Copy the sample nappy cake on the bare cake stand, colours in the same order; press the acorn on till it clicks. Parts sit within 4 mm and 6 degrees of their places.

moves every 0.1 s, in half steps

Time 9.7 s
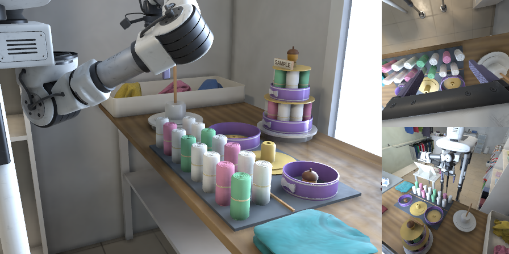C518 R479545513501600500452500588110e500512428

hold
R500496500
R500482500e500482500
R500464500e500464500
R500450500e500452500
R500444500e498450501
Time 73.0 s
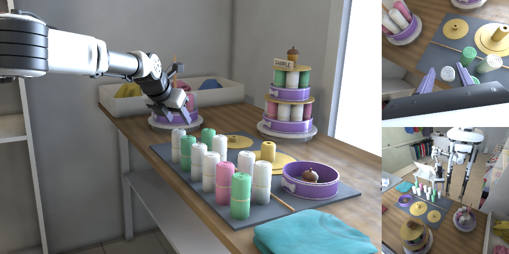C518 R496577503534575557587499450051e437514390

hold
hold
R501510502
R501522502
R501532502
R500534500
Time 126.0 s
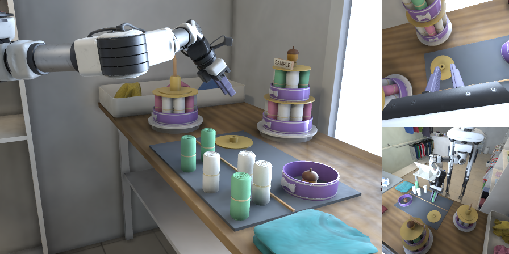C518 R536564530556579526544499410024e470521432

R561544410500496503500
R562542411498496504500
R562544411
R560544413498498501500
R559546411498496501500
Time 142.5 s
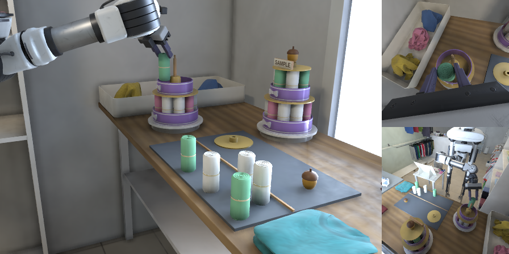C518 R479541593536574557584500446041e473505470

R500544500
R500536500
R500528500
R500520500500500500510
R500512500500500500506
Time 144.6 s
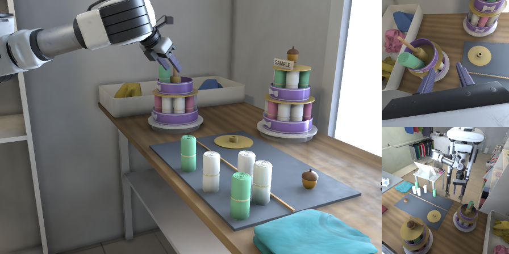C518 R490549558548574547569500428051e471506442

R531532389500522500500e473508411
R533532388500522500500e468508410
R533530388497522500500
R531530389498522501500
R533530391500520500500
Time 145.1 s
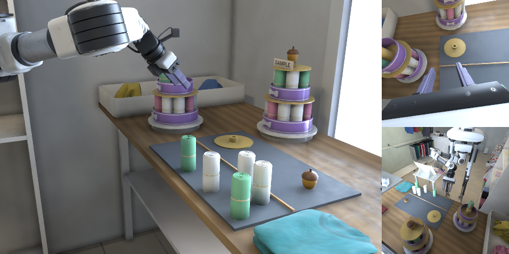C518 R498557529556574536554500416051e462509419

R533530391500522500500
R531530389500522500500
R531530389497522500500e445512426
R533530388498522501500e441510431
R531530389500522500500e441512441
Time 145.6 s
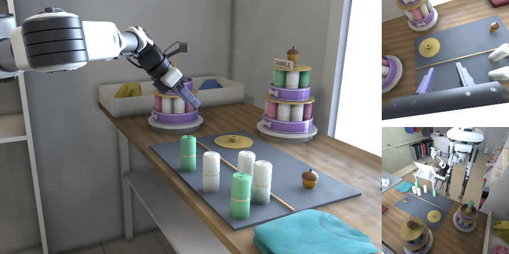C518 R507565501562574525538499407051e449513400

R531530389500522500500
R531530389499522498500
R531530389500522500500
R531530389500522500500
R530530390498520501500e444510464
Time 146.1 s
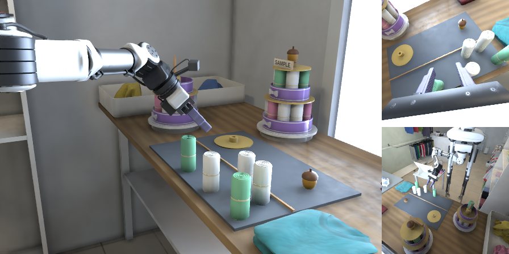C518 R515572472566574513519499402051e433519387

R529528396497520500500
R522522418499516498500
R515516442500512500500
R508508470
hold
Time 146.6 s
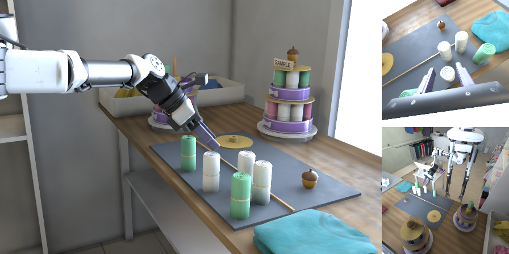C518 R519577456567574505509499400051e425521382

hold
hold
R501510502
R501522502
R500532500500502500500
R500534500
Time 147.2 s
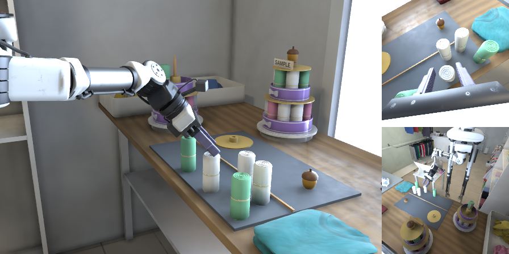C518 R519581456567574505508499400051e425524382

R500534500
R501528502
R500518500
hold
hold
R498498501500500500479
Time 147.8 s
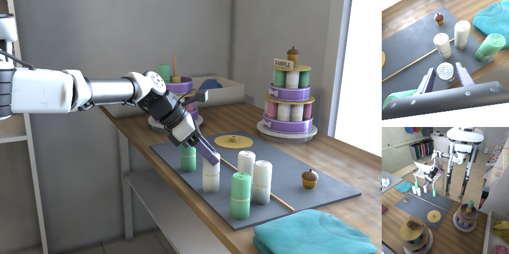C518 R519586456567574505508499400051e426528382

hold
R500500500
hold
hold
hold
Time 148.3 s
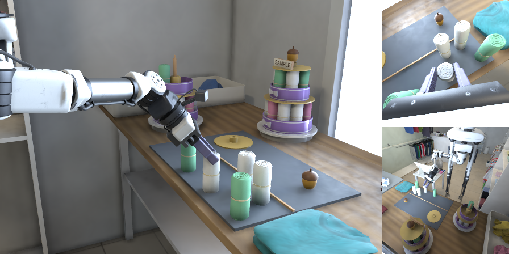C518 R519586456567574505508499400041e426528382

hold
hold
R501482502e500482500
R501460504e501466502
R499430513500498500500e505450507
R497412524500496500500e507444510
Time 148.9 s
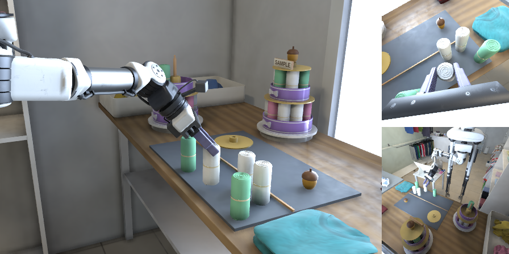C518 R519579457567574505509499400040e426522382

R494406543500494500500e516438518
R493410562500494500500
R491422580500492500500
R489436591500490500500
R488452600500488500500
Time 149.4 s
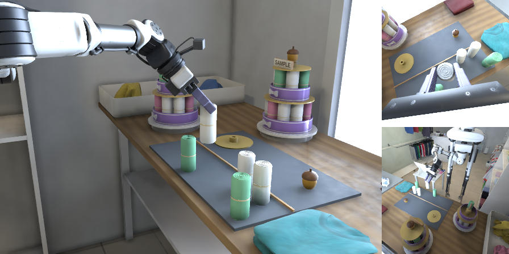C518 R517557474567574509515499401040e434509389

R487464605500488500500
R486474611500488500500
R485478614500488500500e566476568
R485480614500488500500e562474573
R484482612500488500500
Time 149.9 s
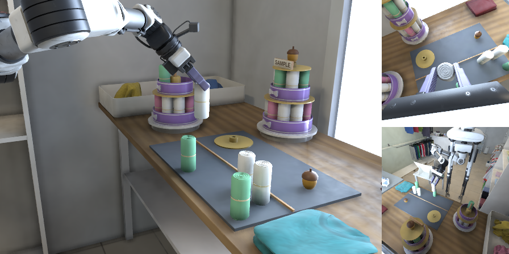C518 R513550502565574516526499403040e450503405

R486482611502488499500
R486482611502486499500
R486480611500488500500
R485482614500488500500
R484482615500488500500
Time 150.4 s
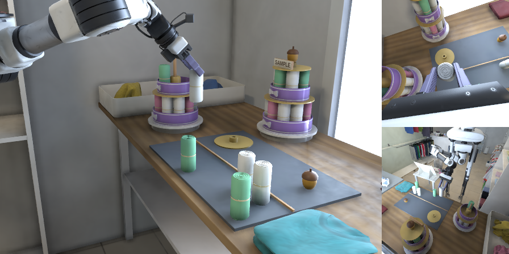C518 R509546528563574522535499406040e463500427

R485482614502486499500e541520591
R484480612502486499500e537526594
R484482612500488500500
R484480612500488500500
R484480612500488500500
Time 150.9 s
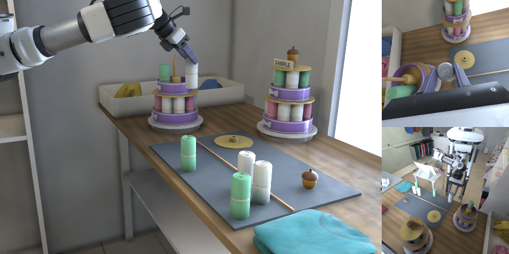C518 R505541560560574530546499411040e471502452

R485482614502488499500
R485482614502486499500
R485482609502486499500
R486482604502488499500
R488486583502492499500
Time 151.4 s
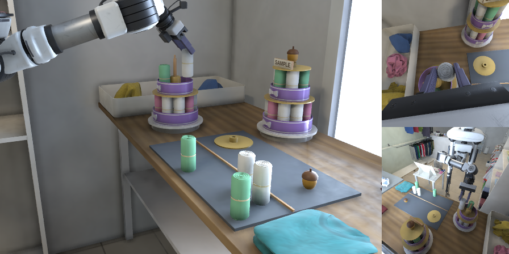C518 R501536588556574537555499417040e471502476

R492490557500494500500
R498494528
hold
hold
hold
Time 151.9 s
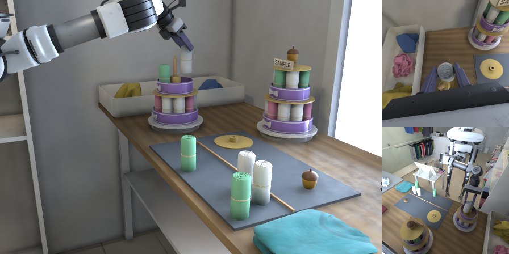C518 R500535596555574538557499418040e470502483

hold
R497502512
R494506526502500499500
R494516529
R498522521
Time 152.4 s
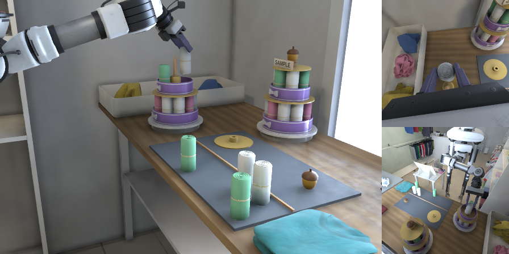C518 R499536600555574539557500418040e469503487

R498524511
R498526504
R498536501
R500544500
R502544499
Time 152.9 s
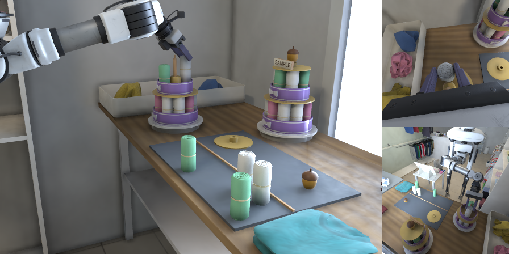C518 R499545601556574539557500418040e470507488

R502538499
R500530500
R498522501500500500510
R500512500500500500507
hold
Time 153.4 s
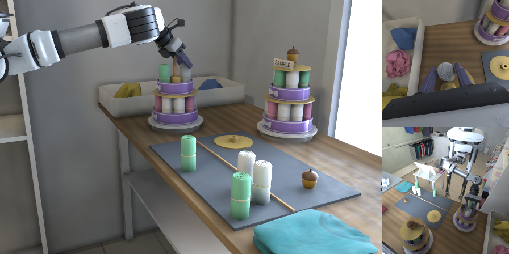C518 R499551602556574539557500418050e471510488

hold
hold
hold
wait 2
R500480500
R500458497
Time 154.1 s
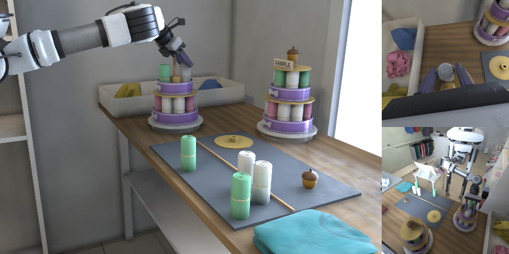C518 R499550601555574539557500418047e471510488

R505436479
R513432456
R523456425
R529490403500500500504
R533518391
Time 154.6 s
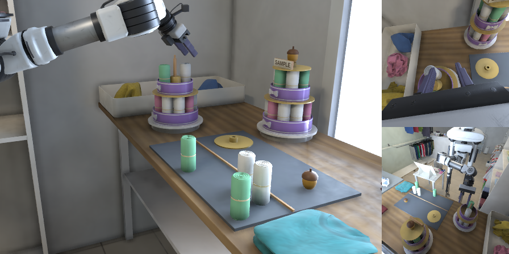C518 R503539588556573539557500418047e472504474

R531528389
R530532390
R531532392
R531532392498500501500
R531532392
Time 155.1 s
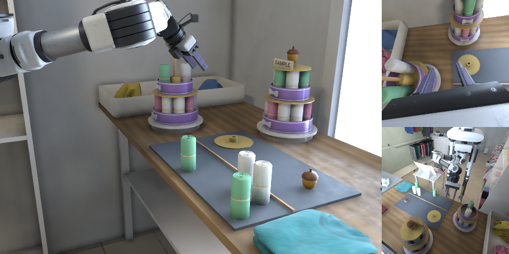C518 R512547557556574538557499418051e472508446

R531532392
R531532392
R531532392
R531532392
R531534392e456522411
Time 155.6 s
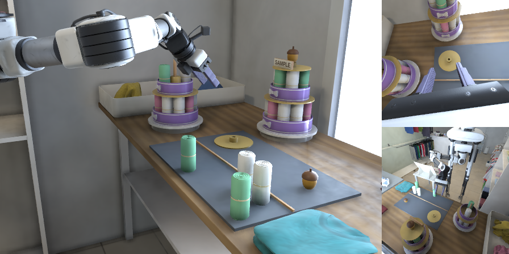C518 R520555529556574538557499418051e465515421

R529532393e452520416
R529532393e450520423
R531532392
R533534391
R531530392
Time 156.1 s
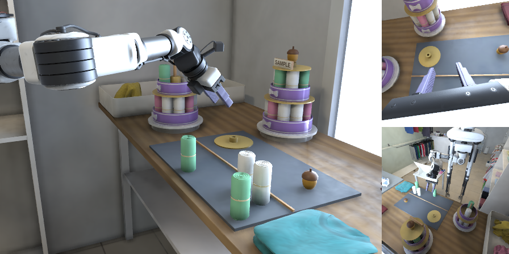C518 R528564501556574538557499418051e452521402

R531530392
R531532392
R532534394
R532532394
R530532395
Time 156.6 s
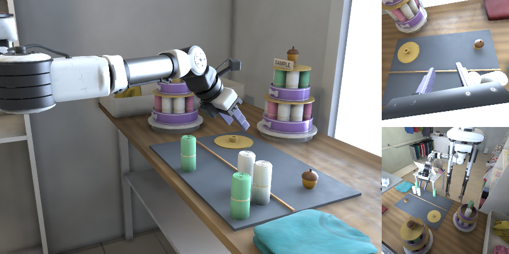C518 R535571476556574538557499418051e439527389

R528530399
R523524419
R517516444
R509508471
hold
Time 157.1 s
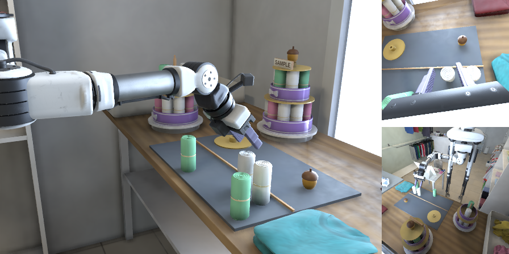C518 R540576458556574538557499418051e432532385

R500500500
hold
R500502500
R500510500
R498522501
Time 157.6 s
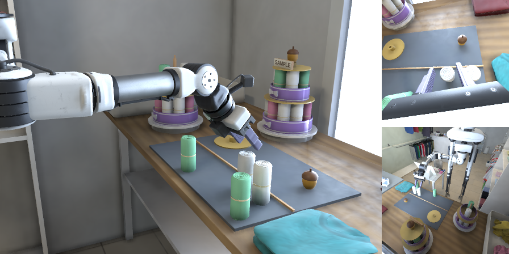C518 R540578458556574537557498418051e432532385

R500532503
R500536503
R500532500
R500528500
hold
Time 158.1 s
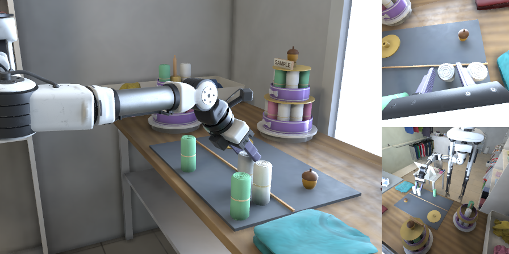C518 R540586458556574538557499418051e432537386

R500506500
hold
R499500498500500500479
hold
R500500500
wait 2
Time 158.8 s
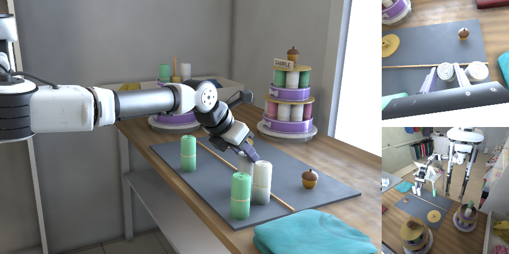C518 R540586458556574538557499418040e432537386

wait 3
R497486510500496500500
R492468520500492500500
R482452547500484500500
R472446571500474500500
R465444589500468500500
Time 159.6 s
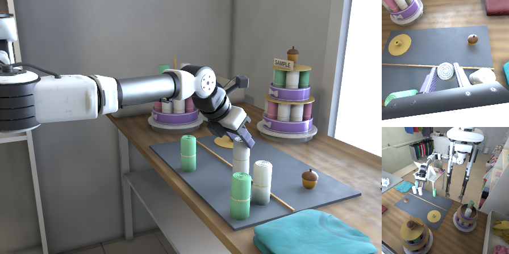C518 R538579465552574542564499423040e434533387

R461446594500466500500
R459448598500464500500
R460450600500464500500
R460454600501464502500
R460456600501464502500
